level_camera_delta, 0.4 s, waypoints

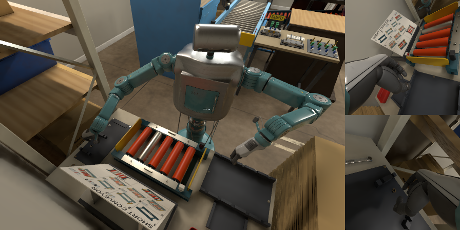R -487 899 545, 0 100 0, -98 0 19, 13, tips 17 27 107, 17 67 108, 6 43 74. L 304 694 340, -1 100 0, 89 1 45, 20, tips 15 -29 125, 21 -64 125, 4 -64 125. Base. Camera 941, 1 76 65, 100 -1 0

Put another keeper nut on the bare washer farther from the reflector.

R478519495500520501499t501500499i500500500m500500500 L500500500500500500501t500500500i500500500m500500500 B500501500
